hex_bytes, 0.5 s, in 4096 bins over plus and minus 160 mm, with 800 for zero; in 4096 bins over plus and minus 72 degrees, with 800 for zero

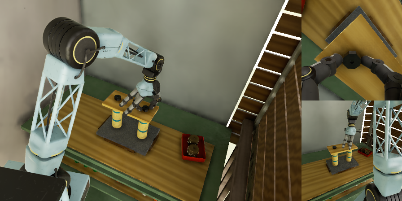R 69 800 912, 0 100 0, -94 0 -35, 36, tips 0 -31 176, 30 120 161, 0 29 178, -30 125 157. Camera 1062, 8 64 77, 99 -12 0

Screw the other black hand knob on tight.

8047F87F97FF7FFA48E8F80090178780079D85C80065D73580079B855
